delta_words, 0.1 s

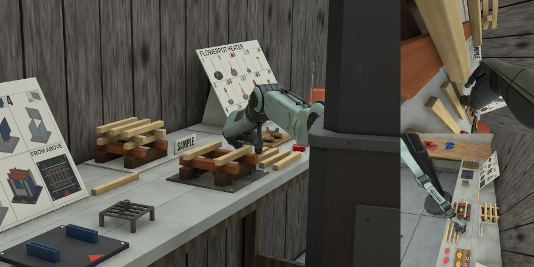R 138 461 1761, 37 71 60, -85 0 52, 13, tips 18 34 149, 20 79 150, 8 53 90, -13 48 80. Base. Camera 488, 0 23 97, 100 0 0

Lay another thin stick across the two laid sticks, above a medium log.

R left 9 down 1 away 6 tipaway 0 close 1t502500500i500500500m500500500r500500499 B500500500
